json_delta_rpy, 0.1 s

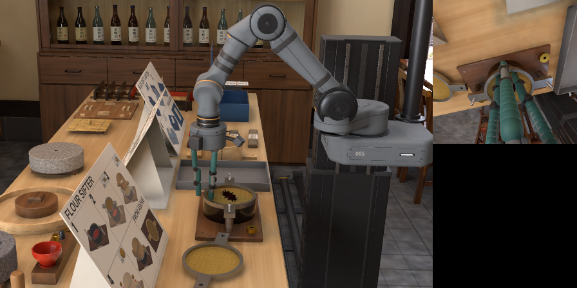R 173 -448 80, 1 0 -100, -87 -50 0, 33. Base. Camera 1772 -397 772, -95 -2 -32, -2 100 2

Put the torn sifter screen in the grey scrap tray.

{"arm": {"grip": 0.00}}
